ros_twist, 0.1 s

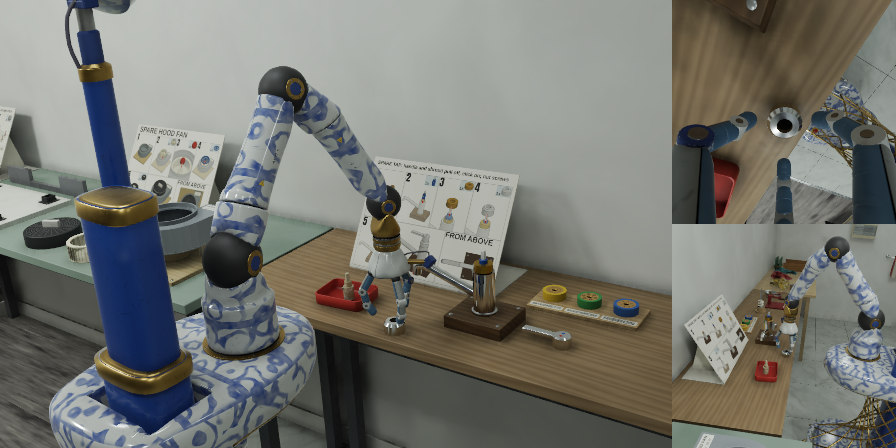R 425 -75 833, 1 -1 -100, -100 2 -1, 69, tips 0 -43 147, 37 21 146, -37 21 146. Camera -853 -1123 1659, 68 64 -35, 66 -75 -9

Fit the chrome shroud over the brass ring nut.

twist: {linear: {x: 0.009, y: -0.009, z: -0.094}, angular: {x: 0.00, y: 0.00, z: 0.00}}
gripper: {position: 0.066}
thumb: {thumb_x: 0.000, thumb_y: 0.032, thumb_z: 0.000}
index: {index_x: -0.018, index_y: -0.007, index_z: -0.005}
middle: {middle_x: 0.022, middle_y: -0.010, middle_z: 0.000}
